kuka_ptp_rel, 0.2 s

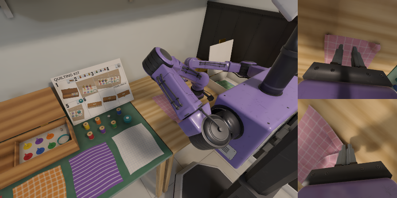R joints 65 37 108 89 -83 -81 -158, 586 -94 39, 21 33 -92, 77 -64 -5, 6. L joints 119 8 58 115 -54 -64 111, 344 -20 60, 0 0 -100, 0 100 0, 28. Torso joints 692. Base. Camera -65 541 717, 64 -38 -67, -53 -85 -2

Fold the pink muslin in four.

R: GRIP(4.6)
L: PTP_REL {A1 -2.21, A2 -2.24, A3 -0.86, A4 -1.61, A5 -2.53, A6 1.85, A7 0.99}
